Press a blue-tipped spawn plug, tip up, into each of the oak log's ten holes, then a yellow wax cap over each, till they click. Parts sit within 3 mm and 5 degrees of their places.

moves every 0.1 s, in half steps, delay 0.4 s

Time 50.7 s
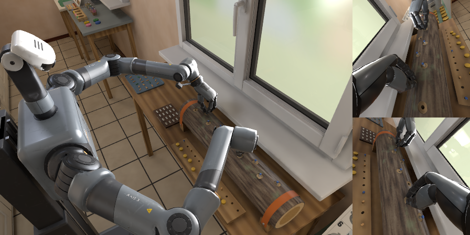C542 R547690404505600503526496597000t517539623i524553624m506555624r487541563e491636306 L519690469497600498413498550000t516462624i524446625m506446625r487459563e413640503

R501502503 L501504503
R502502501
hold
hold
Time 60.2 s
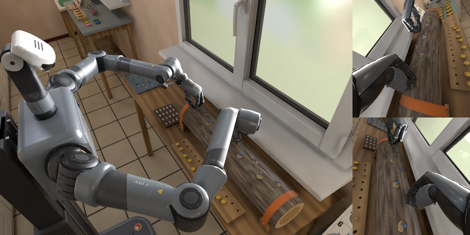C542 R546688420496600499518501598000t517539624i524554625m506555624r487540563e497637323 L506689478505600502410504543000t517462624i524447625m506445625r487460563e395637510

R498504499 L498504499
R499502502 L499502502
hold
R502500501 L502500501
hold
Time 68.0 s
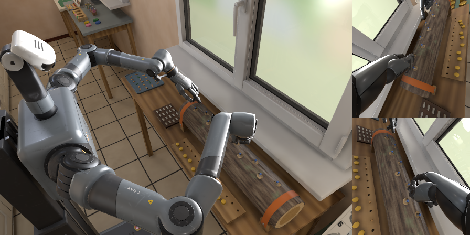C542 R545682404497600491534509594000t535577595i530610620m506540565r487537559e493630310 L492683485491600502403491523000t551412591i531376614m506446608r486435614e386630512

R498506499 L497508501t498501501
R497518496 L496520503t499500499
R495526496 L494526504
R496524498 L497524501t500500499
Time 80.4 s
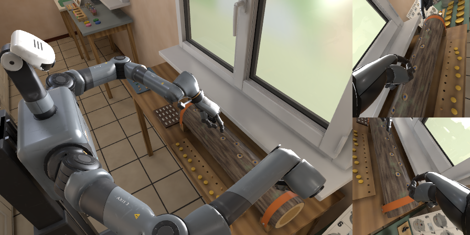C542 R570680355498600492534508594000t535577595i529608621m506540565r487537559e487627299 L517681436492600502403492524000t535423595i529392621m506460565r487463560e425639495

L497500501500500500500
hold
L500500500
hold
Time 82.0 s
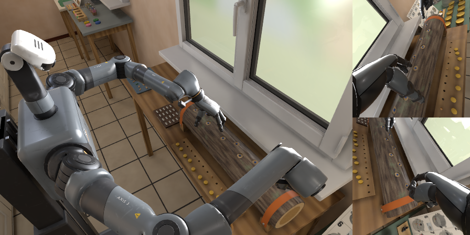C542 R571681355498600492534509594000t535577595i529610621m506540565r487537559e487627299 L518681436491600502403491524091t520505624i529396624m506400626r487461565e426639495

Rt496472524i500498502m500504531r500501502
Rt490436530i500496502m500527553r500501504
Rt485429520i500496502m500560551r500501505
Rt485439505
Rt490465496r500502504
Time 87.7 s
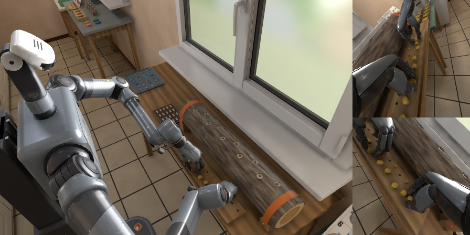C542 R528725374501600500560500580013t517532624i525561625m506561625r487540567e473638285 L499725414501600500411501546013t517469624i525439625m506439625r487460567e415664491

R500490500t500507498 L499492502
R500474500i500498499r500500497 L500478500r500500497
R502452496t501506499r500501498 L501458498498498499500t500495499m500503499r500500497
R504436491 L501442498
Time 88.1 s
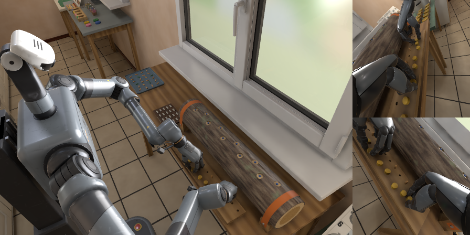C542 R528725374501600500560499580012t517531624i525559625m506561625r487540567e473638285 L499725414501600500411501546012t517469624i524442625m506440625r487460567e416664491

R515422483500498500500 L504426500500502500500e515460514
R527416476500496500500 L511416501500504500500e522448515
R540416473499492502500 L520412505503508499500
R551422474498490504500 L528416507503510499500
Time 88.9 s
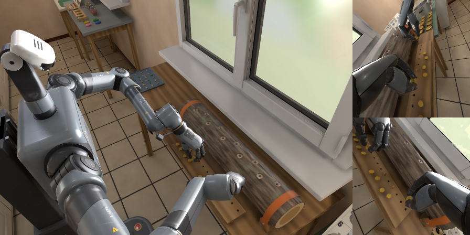C542 R533702369501600500557499582011t517533624i525560625m506561625r487541562e471620283 L501704415502600500412502548011t517468624i525441625m506440625r487460562e419653495

R595478511496488503500 L580474537501514498500
R593482514499488502500 L576482535501514498500
R580492519499488502500 L564494533502512496500
R562504519497488501500 L549506526502510496500
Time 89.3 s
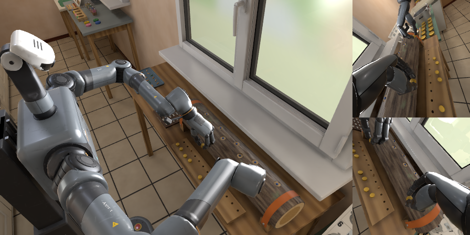C542 R551689367498600500549501587011t517533624i525560625m506561625r487541562e479622289 L515690420503600501418502556011t517468624i525441625m506440625r487460562e427641493

R536516513498492499500 L528516516502506496500
R515520505 L510520507501504498500
R502514501 L499514502
hold
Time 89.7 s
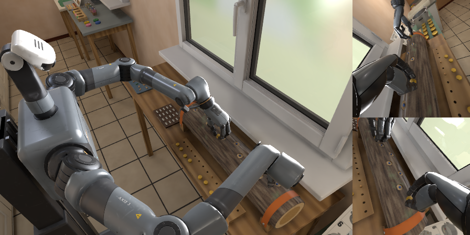C542 R568686369496600499541502591011t517533624i525560625m506561625r487541562e488629300 L529687427504600502423502564011t517468624i525441625m506440625r487460562e432639489

L498500499
hold
hold
hold
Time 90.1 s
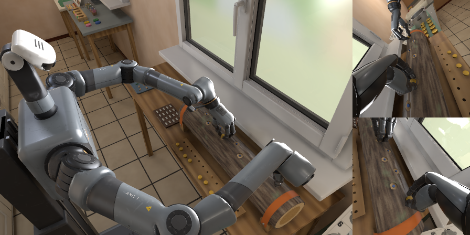C542 R573690371496600499538503592011t517533624i525560625m506561625r487541562e491633307 L533690429505600502425502566011t517468624i525441625m506440625r487460562e434640486

R499498497 L498500499
L499502497
R499502497 L499504497
L500504500
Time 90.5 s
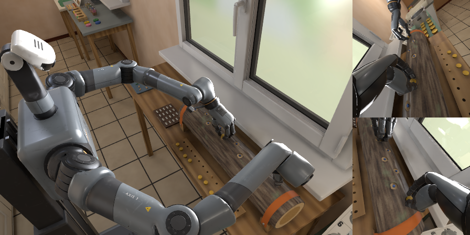C542 R573690371497600499538503592011t517533624i525560625m506561625r487541562e491633306 L533690429505600502425503566011t517468624i525441625m506440625r487460562e434640486

R500502500
L500500500
hold
hold
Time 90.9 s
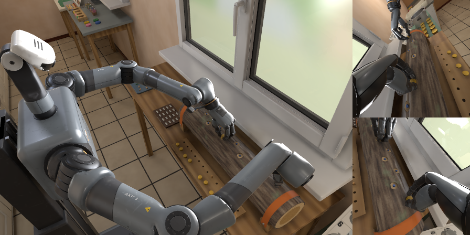C542 R573690371497600499538503592011t517533624i525560625m506561625r487541562e491633306 L533691429505600502425503566011t517468624i525441625m506440625r487460562e434640486

R500500500t500503499i500499499m500498499r500500499 Lt500497499i500501499m500502499
Rt499500500i500499500m500499500r500500501 Lt499500500i500501500m500501500
Rt500499500i500501500m500501500r500500501 Lt500501500i500499500m500499500
Rt500498500i500502500m500502500r500500501 Lt500502500i500498500m500498500
Rt500498500i500503500m500503500 Lt500502500i500497500m500497500
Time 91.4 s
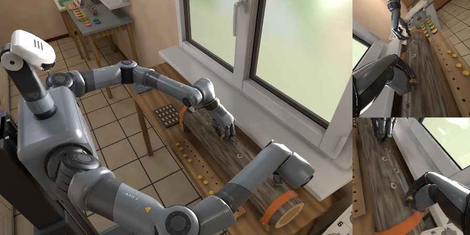C542 R573690371497600499538503592011t517533624i525560624m506561625r487541562e491633306 L533691429505600502425503566011t517468624i525441625m506440625r487460562e434641486

Rt500497500i500503500m500503500r500500499 Lt500503500i500496500m500496500
Rt500496500i500505500m500504500r500500501 Lt500503500i501495500m500495500r500500502
Rr500499502 Lr500500503
Rt500498499r500499503 Lm500498500r500500504
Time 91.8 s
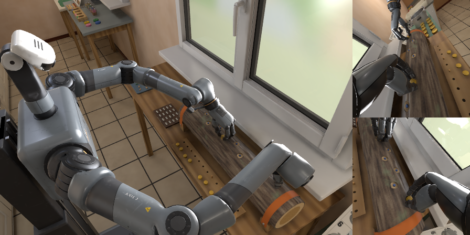C542 R573690371497600499538503592015t517531624i525561624m506563625r487541563e491633306 L533691429505600502425503566015t516470624i525439624m506438625r487460562e434641486

Rr500499503
R500494500r500500502 L500496500r500500502
R500486500m500499500 L500488500t501500500
R493478496 L495478497500498500500e502482505
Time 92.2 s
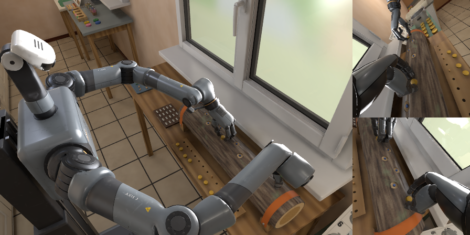C542 R573690371497600499538503592022t516527624i525566624m506566625r487541564e491633306 L533691429505600502425503566022t516473624i525435624m506434625r487460564e434641486

R478472489t500501500e489478477 L484472492500496500500
R452478483500498500500e476468457 L464478487500492500500
R424494483501496498500 L441492480499484502500
R404510487503494499500 L423510480498478504500
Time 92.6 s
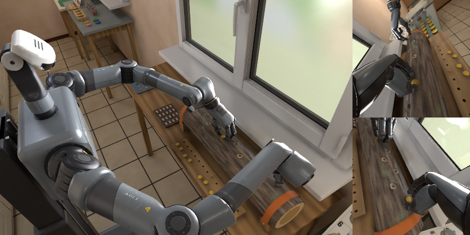C542 R573688371497600499538503592023t516527623i525566624m506566625r487540567e491633306 L533690429505600502425503566022t517473624i525434624m506434625r487460566e434640486

R400516491503494499500 L416516481496476503500
R399524497503494499500 L416528486496476503500
R401530503501494498500 L418536491498476504500
R405540512501494498500 L426548497498476504500
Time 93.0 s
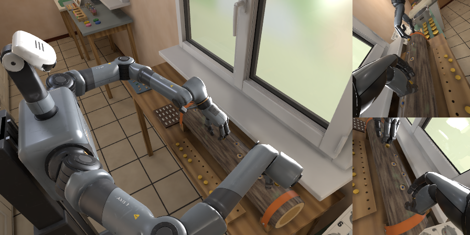C542 R558686368498600499536502593022t517528623i525566624m506566625r487540567e482625293 L521687425504600502418502557022t517473624i525434624m506434625r487460566e428639493

R414552521503494499500 L437560507496476503500
R430564530503496499500 L449572513496480503500
R443576539501496498500 L463580517499484502500
R458582540 L477582515499488502500
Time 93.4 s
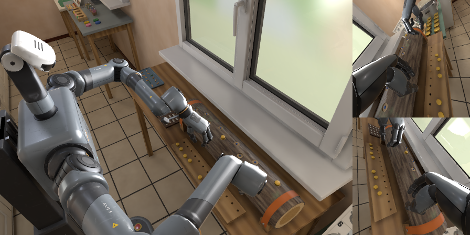C542 R537692368500600499532501595022t517528623i525566624m506566625r487540567e473618285 L504694423502600501409502541022t517473624i525434624m506434625r487460566e418646499

R473584529 L490576511e481532493
R488574516 L496564505
R495556506 L499546502
R499536502 L499528502
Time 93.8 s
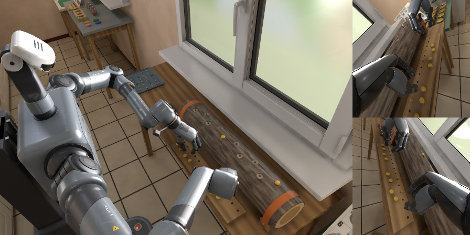C542 R524708376501600500529500596022t517528623i525566624m506566625r487540567e473625285 L495710426501600499404501529022t517473624i525434624m506434625r487460566e409656500

L499512502
R500502500
hold
hold
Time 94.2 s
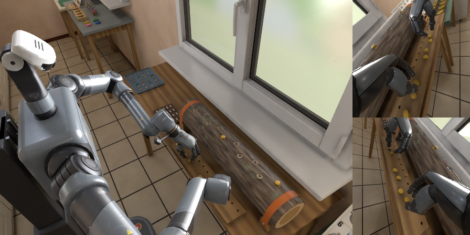C542 R523720378501600500529500596022t517528623i525566624m506566625r487540567e475633287 L495721427501600499404501529022t517473624i525434624m506434625r487460567e407661498

R501504503 L505504498503500499500
R502508505502500501500 L508508497503502499500
R500514504 L505514498
R499518502 L502518501
R499516502 L500516500
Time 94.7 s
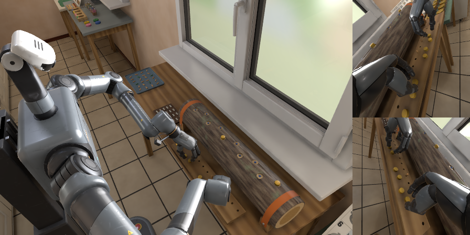C542 R523721378501600500529500596022t517528623i525566624m506566625r487540567e476634287 L495721427501600499404501529022t517473624i525434624m506434625r487460567e408661498

R500510500 L498510499
hold
R500502500 L500502500
Rt500502500i500498500m500496499 Lt500496500i500502500m500503500
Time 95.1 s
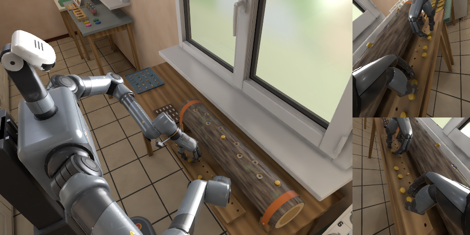C542 R523724379501600501529499596022t517528623i525566624m506566625r487540567e476636287 L496724426501600500404501530022t517473624i525434624m506434625r487460567e408662497

Rt500504500i500496500m500494499 Lt500493500i500504500m500505500
Rm500495500 Li500504500m500506499
Rt500504500i500496500m500496500 Lt500493499i500504500m500506500
Rt500504500i500496500m500496500 Lt500493499i500505500m500505500
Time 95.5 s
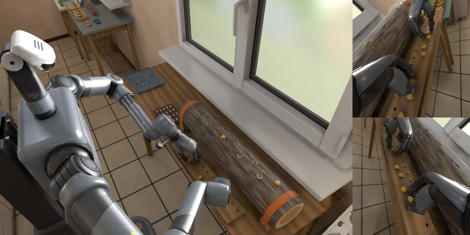C542 R523725379501600501529499596022t517528623i525566624m506566625r487540567e476637288 L496725426501600500404501530022t517473624i525434624m506434625r487460567e408663496

Rt501500500i500496500m500499500 Lt500498499m500499500
Ri500495500 Li500505500m500499499
Rt500499500i500495500m500501500 Lt500495499i500501500m500504499
Rt500503499i500500499m500498499 Lt500493498i500501499r500500498
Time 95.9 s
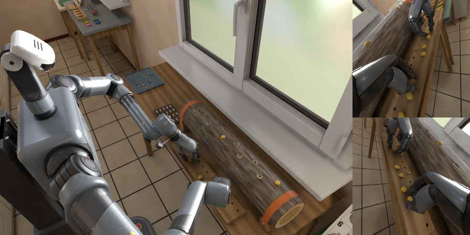C542 R523725379501600501529499596014t516530624i525562624m506560625r487540567e476637288 L496725426501600500404501530013t517468624i525439625m506439625r487460567e408663496

Rt500506499i500500499m500497499r500500498 Lm500505499r500500497
R500500500r500500497 L499500502
R500488500i500499500 L500488500r500500497
R500472500i500498500r500500497 L500470500
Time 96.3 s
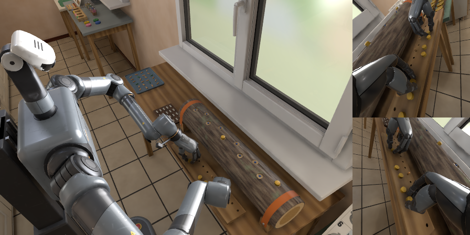C542 R523725379501600501529499596013t517530624i524558625m506560625r487540567e476637288 L496725426501600500404501530011t517468624i525441625m506440625r487460566e408663496

R502448496 L500446500
R506430492 L502424501
R513414486 L510408503499504502500e518446518
R522408482500502500500 L519402507499510502500e524430519
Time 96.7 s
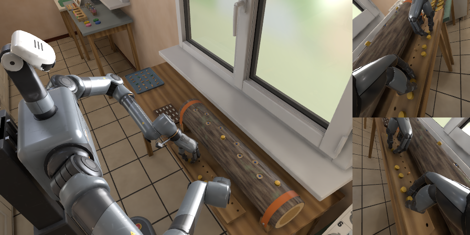C542 R523723379501600501529499596011t517532624i525560625m506559625r487540564e476635287 L496724426501600500404501529011t517467624i525440624m506440625r487460563e408662497

R537408483501502498500 L538404514499514502500e527430513
R552416485501504498500 L555414525498518504500
R570430494501504498500 L572434535498520504500
R584446505501504498500 L586452542496520503500
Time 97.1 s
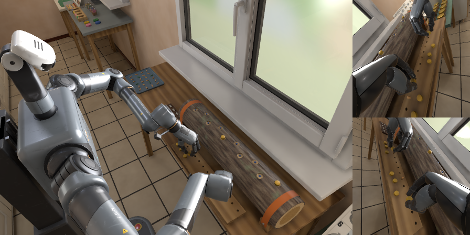C542 R524710377501600501529499596011t517531624i525559625m506559625r487540562e474627285 L496710427501600500405501531011t517467624i525440624m506440625r487460562e410655500

R591462513e538522532 L592468545496518503500
R596474518501504498500 L593476547499518502500
R585488522501504498500 L585488546499520502500
R567500522501504498500 L568500538497520501500
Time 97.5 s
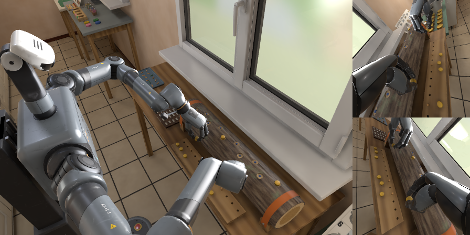C542 R537690374503600502532497595011t517531624i525559625m506559625r487540562e475621286 L509691433499600499410499544011t517467624i525440624m506440625r487460562e419639500

R539514515 L540514522498512499500
R517520506500502496500 L517522511500506500500
R502514501 L503516504
hold
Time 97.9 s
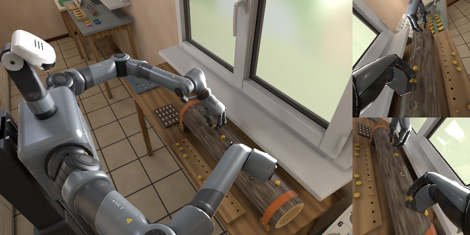C542 R556686378503600503534496594011t517531624i525559625m506559625r487540562e484627296 L528687442496600497418498557011t517467624i525440624m506440625r487460562e429636492

L498500499501500498500
R500502500
hold
hold
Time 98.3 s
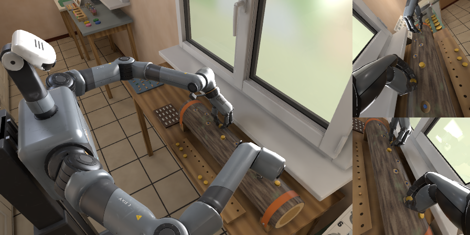C542 R560689380505600503535495593011t517531624i525559625m506559625r487540562e486630297 L532690444496600497420498561011t517467624i525440624m506440625r487460562e431638490

R500500500 L500502500
R501502503 L500504500
R501504503 L500506500
R499504502
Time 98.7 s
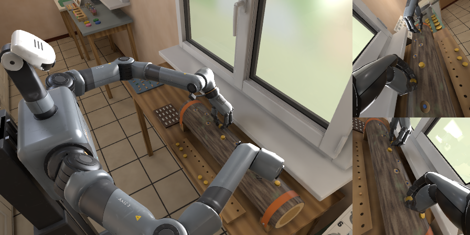C542 R560689380505600503535495593011t517531624i525559625m506559625r487540562e485630297 L532690444496600497420499561011t517467624i525440624m506440625r487460562e431638490

L500502500
hold
hold
R500500500t500502500i500499500m500499500 Lt500497500i500501500m500502499
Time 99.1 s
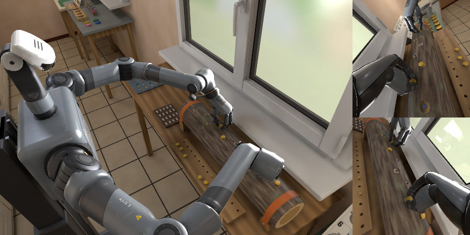C542 R560690380505600503535495593011t517531624i525559625m506559625r487540562e486630298 L532691444496600497420499561011t517467624i525440624m506440625r487460562e431638490

Rt500501500i500499500m500499500 Lt501500500i500501500m500501500
Rt500499500i500501500m500501500 Lt500501500i500499500m500499500
R500500500t500498500i500502500m500502500 Lt500502500i500498500m500498500
Rt500498500i500503500m500503500 Lt500503500i500497500m500498500
Rt500497500i500504500m500504500 Lt500504500i500497500m500497500
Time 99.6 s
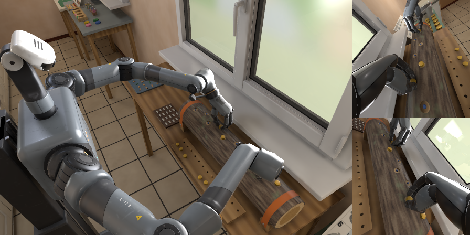C542 R560690380505600503535495593012t517531624i525559625m506560625r487540562e486630298 L532691444496600497420499561011t517467624i525440625m506439626r487460562e431638490

Ri501505500m500506500r500500502 Lt500506500i500496500m500495499r500500502
Rm500504500r500500503 Lt500506500m500496499r500500503
Rr500500504 Lm500498499r500500504
Lt500503500i500499500
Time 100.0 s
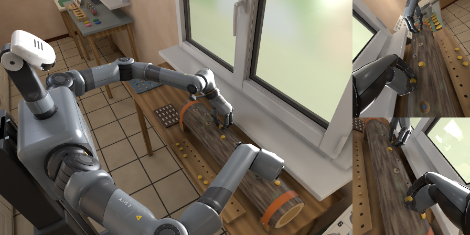C542 R560690380505600503535495593015t516529624i525561625m506561625r487540562e486630298 L533691444496600497420499561014t517468624i525438625m506437626r487460562e431638490

R500494500 L500496500
R500486500 L500488500r500500501
R493478496 L493478496t500499500
R482472491499498502500 L480472490500498500500t500498500
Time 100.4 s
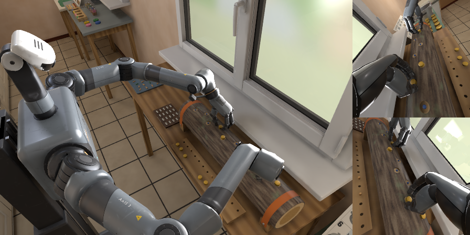C542 R560690380505600503535495593022t516527624i525566625m506566625r487540565e486630298 L532691444496600497420499561023t517474624i525435625m506433625r487460565e431638490

R461478483499496502500 L460478482501496498500
R435494484499490502500 L437492474501494498500t500498500e462490537
R414508485499486502500 L417506469501492498500
R408516488501486503500 L410514470501490498500
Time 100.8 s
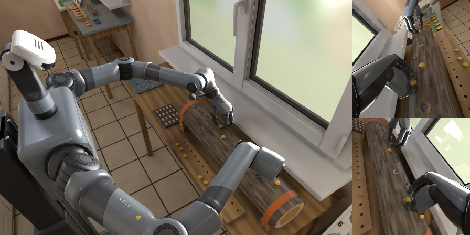C542 R560688380505600503535495593022t516527624i525566625m506566625r487540566e485629297 L532689444496600497420499561025t517475624i525434625m506433625r487460567e431638490

R408524493498486504500 L408524470501490498500
R410532498498486504500 L409528471501490498500
R417544506498486504500e482484487 L416540477503490499500
R428556516498486504500 L423554485503490499500
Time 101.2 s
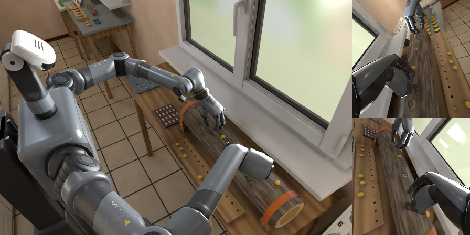C542 R545686376504600503528496596022t516527624i525566625m506566625r487540566e477622288 L517687438498600498417500556022t517473624i525434625m506433625r487460567e420637500

R441568525498488504500 L438570494500492500500
R454580531499490502500 L454584504500494500500
R468582529500494500500 L471588508500496500500
R481578520 L485582508
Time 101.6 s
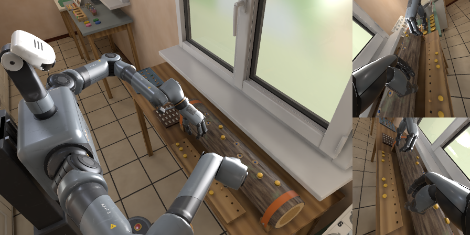C542 R526694377503600501518498598022t516527624i525566625m506566625r487540566e473619285 L499694433500600500413500549022t517472624i525434625m506433625r487460567e408642505

R490568511 L494570504
R498550504500498500500 L497552501e497522492
R500530500 L500532500e500510496
R500512500
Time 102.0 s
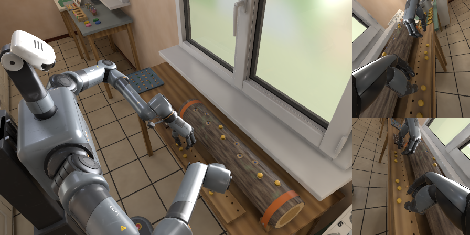C542 R518709382501600501512499599022t516527624i525566625m506566625r487540566e476627287 L490709434501600500411501545022t517472624i525434625m506433625r487460567e402650505

hold
R500500500
hold
hold
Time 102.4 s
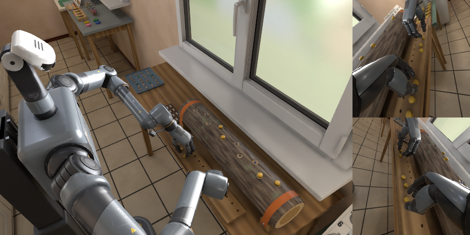C542 R517721383501600501511499599022t516527624i525566625m506566625r487540566e478635289 L490721434501600500411501545022t517472624i525434625m506433625r487460567e401655503

R501504503500502500500 L503504499
R501508507 L505510498501500498500
R499514506 L504516497
R499518502 L501518498
R500516500 L500516500
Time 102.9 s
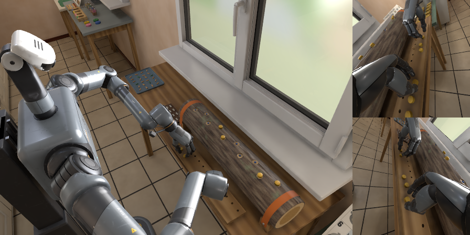C542 R517721384501600501512499599022t516527624i525566625m506566625r487540566e478635289 L490721434501600500411501545022t517472624i525434625m506433625r487460567e401655503

R500510500 L500512500
R500506500
hold
Rt500501500
